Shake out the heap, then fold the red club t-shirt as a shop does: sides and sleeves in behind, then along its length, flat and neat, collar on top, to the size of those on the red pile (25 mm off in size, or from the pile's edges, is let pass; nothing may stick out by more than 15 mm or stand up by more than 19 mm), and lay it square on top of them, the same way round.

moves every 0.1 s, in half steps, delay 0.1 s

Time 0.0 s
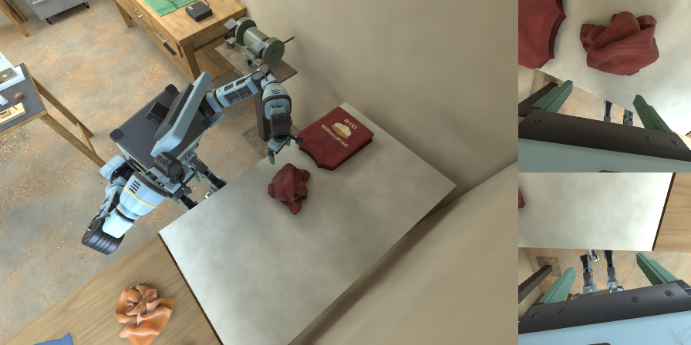C561 R409742358500600501440500420110e358704302 L505752405501600501440501420110e489709480

hold
L510502507500502500500
L525508516500506500493
L545514529500512500500
L561518541498516501493
L572520549498518501500
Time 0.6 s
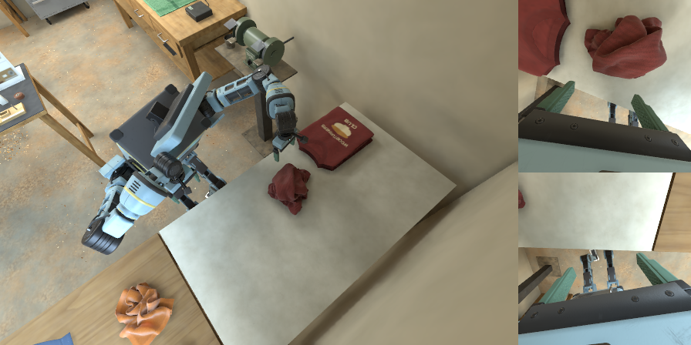C561 R409742358500600501440501420110e358704302 L514754411500600500434500425098e490713483

L573522550500518500500e502518523
L563518543499516498500e500508517
L547512532499512498500e501508512
L529508518500508500500
L513504508500502500497
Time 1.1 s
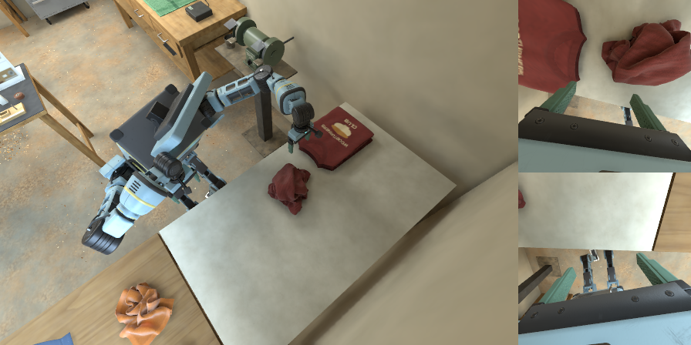C561 R409742358500600501440501420110e358704302 L529759421499600500424499435098e491717487

hold
hold
hold
hold
L502506499499508498500
L502514499496516498495
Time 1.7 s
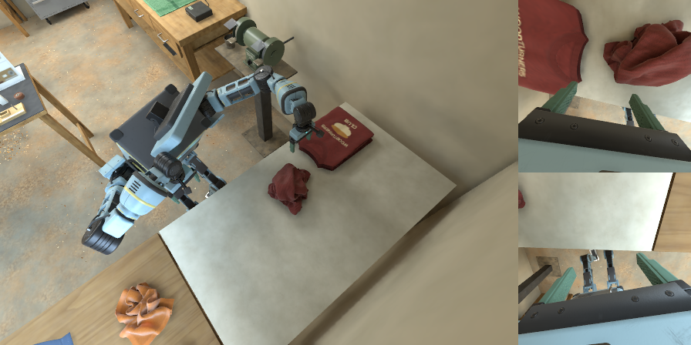C561 R409742358500600501440501420110e358704302 L530759421500600500424500435095e491717488

L503522498492524499500
L505526496490532500496
L505528496489534498500
L508528497489534498496
L506530498489534498500
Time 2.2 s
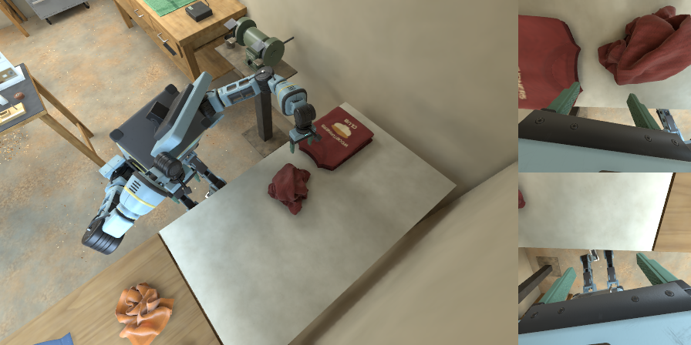C561 R409742358500600501440501420110e358704302 L531765420500600491410496457082e492722492

L505530496489534498496
L505528496490534497500
L505528496490534497496e500514510
L505528496489534498500e498510511
L505528496489534498496
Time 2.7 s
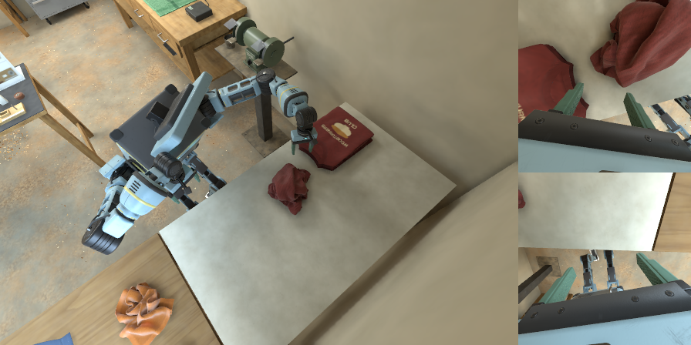C561 R409742358500600501440501420110e358704302 L532774419496598481400495492074e492727495

L505528496489534498500
L505528496489534498496
L503528498489534498500
L503528498489534498496
L506528498489534498500
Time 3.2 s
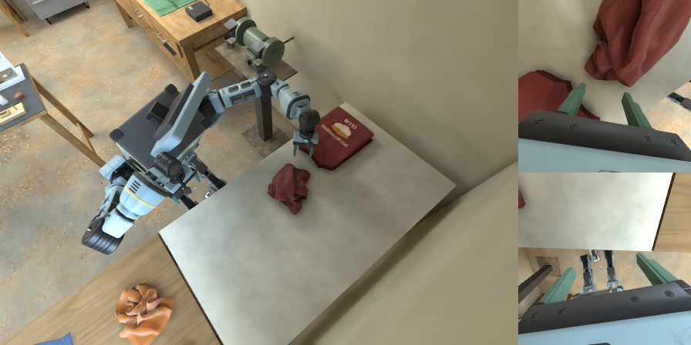C561 R409742358500600501440501420110e358704302 L533781419490596474403496522062e493732496

L504528499489532498500
L503522498490526497500
L502516499493518498500
L502508499497510500500
L500502500
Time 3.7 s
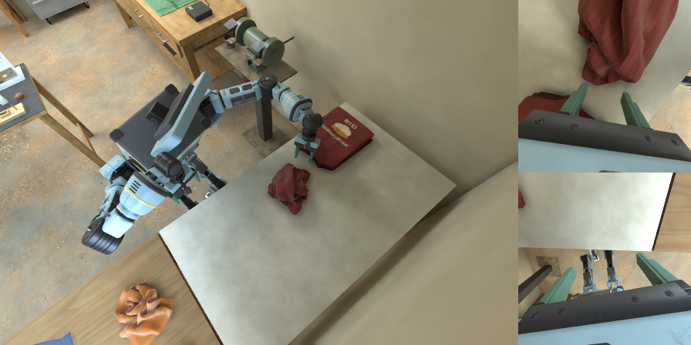C561 R409742358500600501440501420110e358704302 L534787418484594470411500545062e493736495

hold
hold
hold
L502504496
L502506493
L503508490
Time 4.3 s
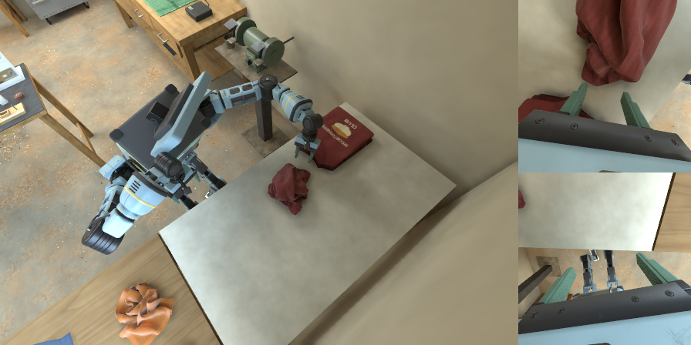C561 R409742358500600501440501420110e358704302 L534788418484594470411500546062e494736494

L504508492
L502508493
L502508493
L501508492
L501508492
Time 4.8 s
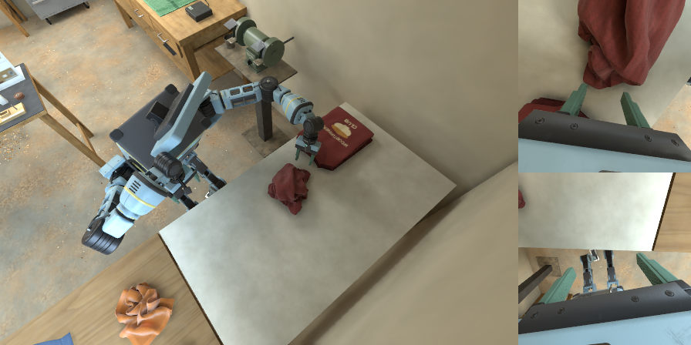C561 R409742358500600501440501420110e358704302 L535790416484594470411500546062e494737492

L502508493
L502510493e499494496
L502510493e499494496
L501508494e502502493
L501510494
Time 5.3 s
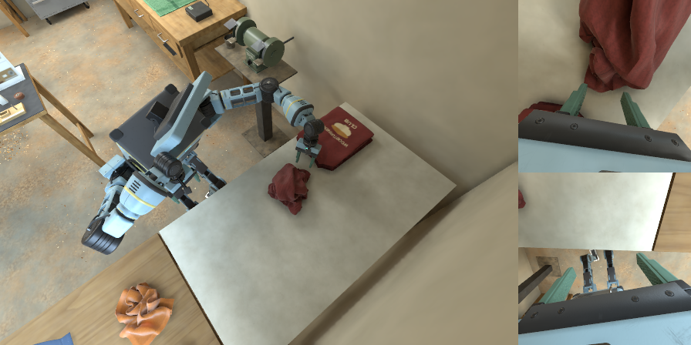C561 R409742358500600501440501420110e358704302 L535792414484594470411500546062e495737490

L501510494
L501510494
L500510493
L500508493
L499508496
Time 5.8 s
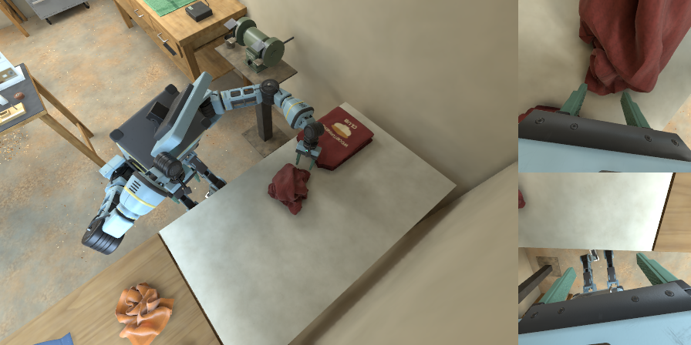C561 R409742358500600501440501420110e358704302 L535795412484594470411500546062e495738489

L499510496
L499512496
L498512497
L498510497
L499510496
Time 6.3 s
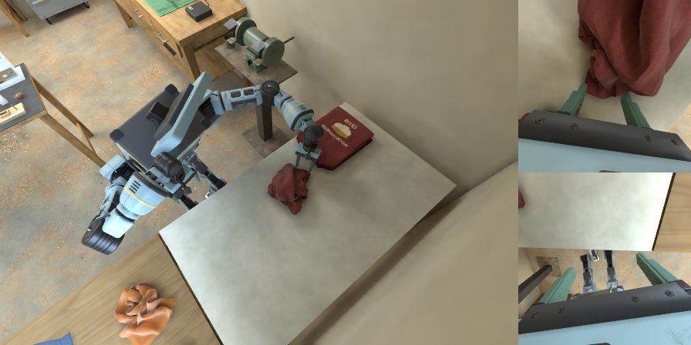C561 R409742358500600501440501420110e358704302 L535798411484594470411500546062e495740488

L499510496
L498510497
L498510497
L498510497
L498512497
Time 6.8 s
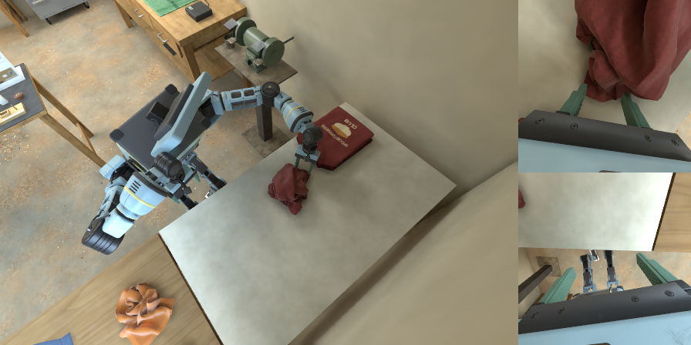C561 R409742358500600501440501420110e358704302 L534801410484594470411500546062e495741487

L498512497
L499510496
L499510496
L498510497
L498510497
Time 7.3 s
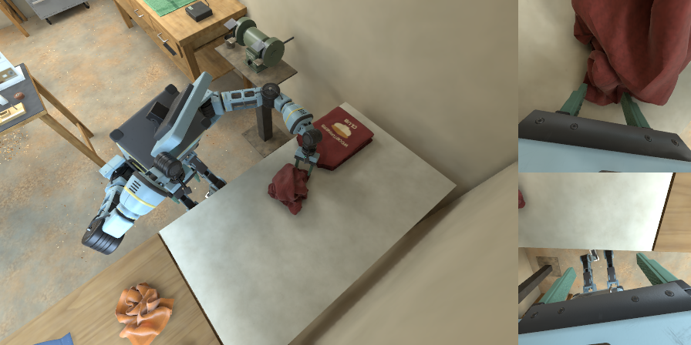C561 R409742358500600501440501420110e358704302 L534804409484594470411500546062e495742487

L499508498
hold
hold
hold
L496502495
L494504492
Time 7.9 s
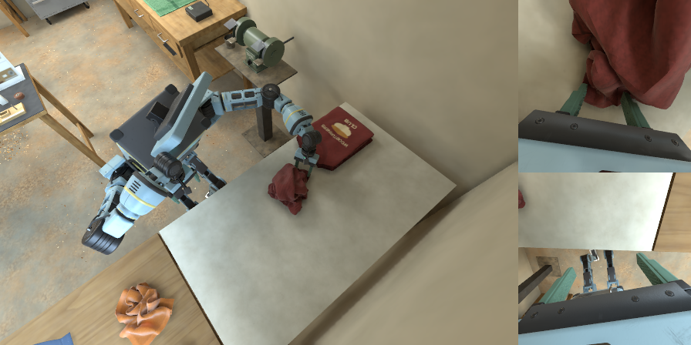C561 R409742358500600501440501420110e358704302 L533805408484594470411500546062e496743486

L493504490
L493504490499498498500
hold
L499500498500500500500
L500500500
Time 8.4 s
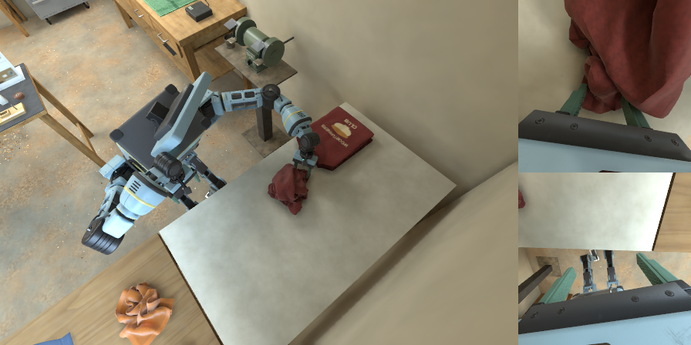C561 R409742358500600501440501420110e358704302 L532806407485594469411501545062e496743486

L500500500500500500490
L500500500500500500490
L500500500500500500490
L500500500500500500490
hold
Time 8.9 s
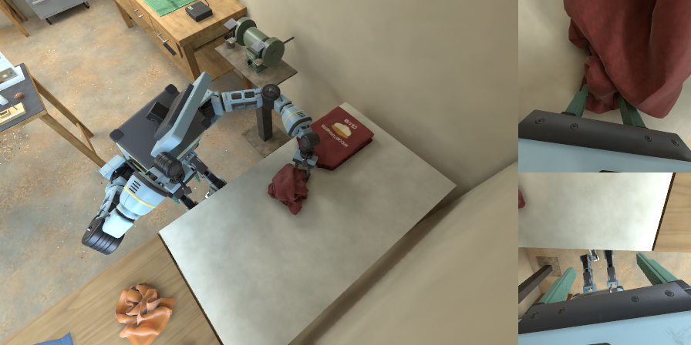C561 R409742358500600501440501420110e358704302 L532806406485594469411500545042e496743486

hold
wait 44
L500500500500500500490
L500500500500500500490
L500500500500500500490
L500500500500500500490
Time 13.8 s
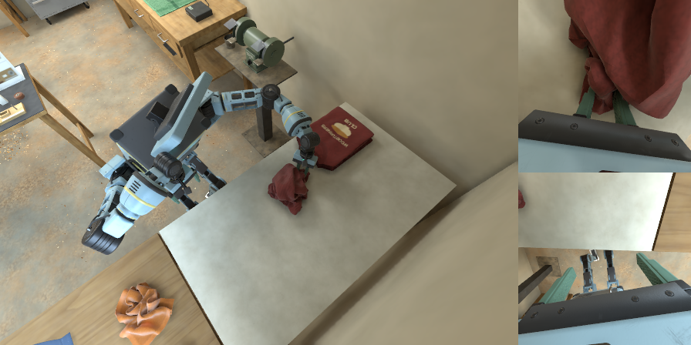C561 R409742358500600501440501420110e358704302 L532806407485594469411500545029e496743486

hold
L500500500500500500497
hold
hold
L500500500500500500491
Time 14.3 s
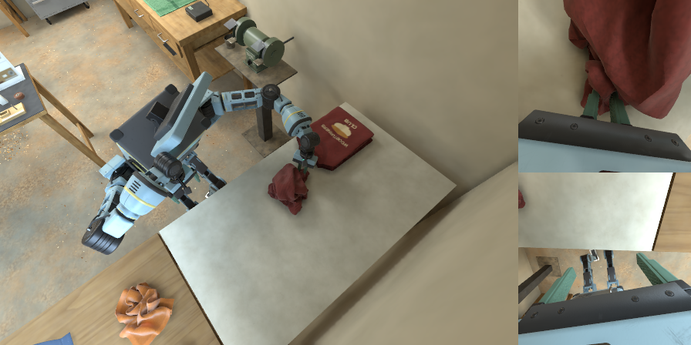C561 R409742358500600501440501420110e358704302 L532806407485594469411500545012e496743486

L500500500500500500491
L500500500500500500495
L500500500500500500495
hold
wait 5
L498480501e500484503
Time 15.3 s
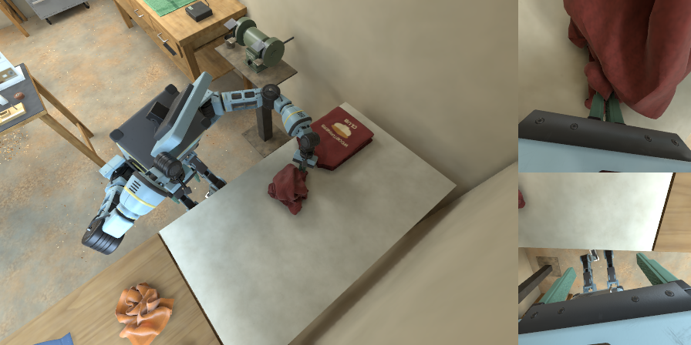C561 R409742358500600501440501420110e358704302 L532805407485594469411500545006e496743486

L497458502
L495432504500500500490
L492416506500500503500
L488408504494498505500
L483406498486494505500e494470525
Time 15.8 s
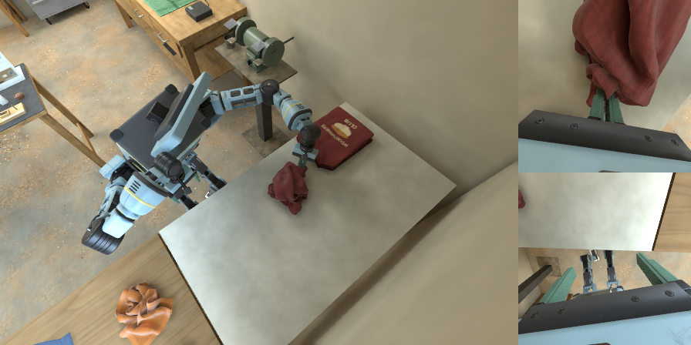C561 R409742358500600501440501420110e358704302 L530785407484593466410500544005e495736489

L480408493485492506500e491468522
L476408488483492508500
L470412483483492508500
L466412478483492508500
L461418475485492506500
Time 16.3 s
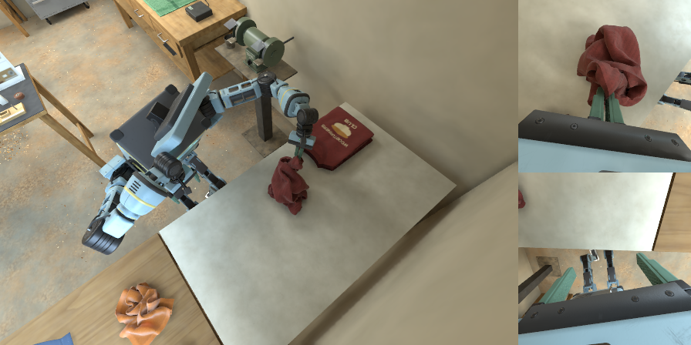C561 R409742358500600501440501420110e358705302 L523762404482586452407501537005e493730495

L458418471485492506500e493474508
L456420468485492506500e494474505
L456424468485494506500e496480501
L462442473489496506500e498486497
L473460480492496503500e498486497
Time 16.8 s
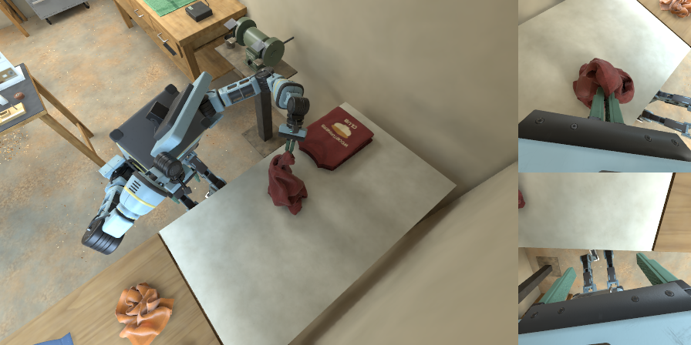C561 R409742358500600501440501420110e358704302 L511741395481578440405500530005e492724495

L484478489
hold
L500498500498500501500
hold
hold
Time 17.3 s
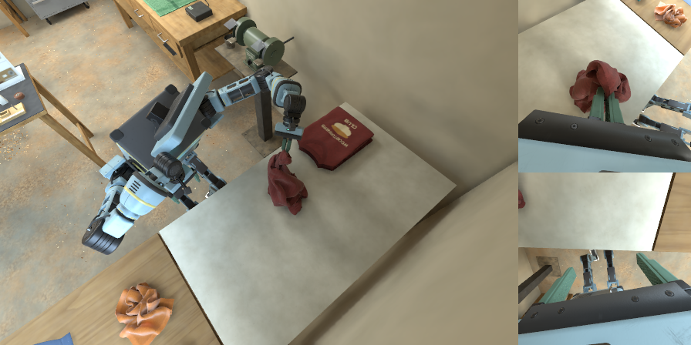C561 R409742358500600501440501420110e358705302 L510739394481577439405500530005e491723495

hold
hold
R498498494499494496500 L492484496497498502500
R496496485496488491500 L484462492492496503500
R492492476494482485500 L475438486488496501500
R488490471493478480500 L468422484487494502500
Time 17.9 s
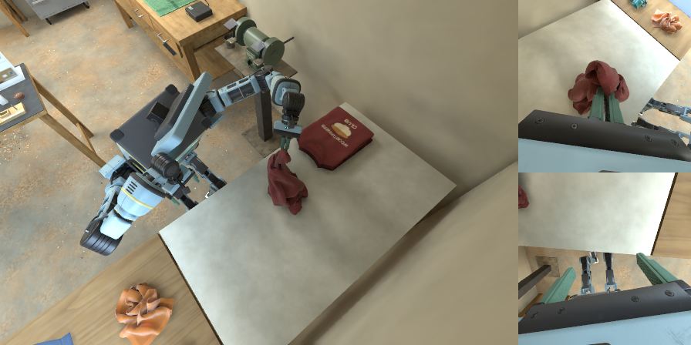C561 R408740355509600498449503414110e354706300 L506730392482572433404500527005e491721495

R490488470494476479500 L466414485485494504500e491472502
R493488470492474479500 L466410485482494503500e492470499
R494488472492474479500 L468412484482494503500e492474499
R492488473492474479500 L468414484484494505500
R494488475493476480500 L468412484484494505500e498482484
